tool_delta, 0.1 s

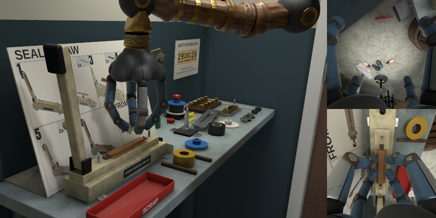R -54 254 787, 1 100 2, 28 1 -96, 31, tips 0 -25 179, 25 0 179, 0 25 179, -25 0 179. L -305 80 395, 0 100 0, 30 0 95, 195, tips 0 110 179, 110 0 179, 0 -110 179, -110 0 179. Base. Camera 365, 1 26 96, 100 -5 0

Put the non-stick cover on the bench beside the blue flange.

R478520510499498502499i500500500m500500500r500500500 L500500500 B500500500
